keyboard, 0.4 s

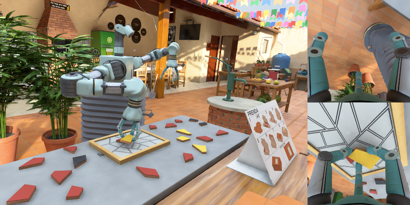R -92 400 964, -10 99 2, -25 -1 -97, 41, tips 0 -26 146, 26 15 146, -25 15 146. L 154 201 1730, 0 100 0, 19 0 -98, 142, tips 0 82 147, 71 -41 147, -71 -41 147. Base. Camera 454, 1 23 97, 100 -6 0

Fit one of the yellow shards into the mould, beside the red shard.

R> d2 f2 w3 i2 e1 j4 x15 index 2 1 0 middle -1 1 1
